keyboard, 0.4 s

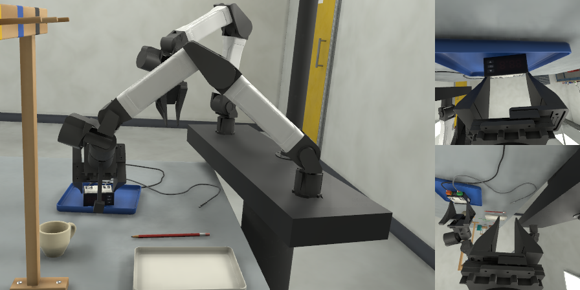R -115 292 1366, 23 72 -65, 96 -4 29, 32. L -270 424 1105, -24 65 72, -95 -1 -30, 75. Camera 464, 2 25 97, 100 -8 0

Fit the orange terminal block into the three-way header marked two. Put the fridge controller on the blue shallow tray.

R> x1 L> d2 r1 l1
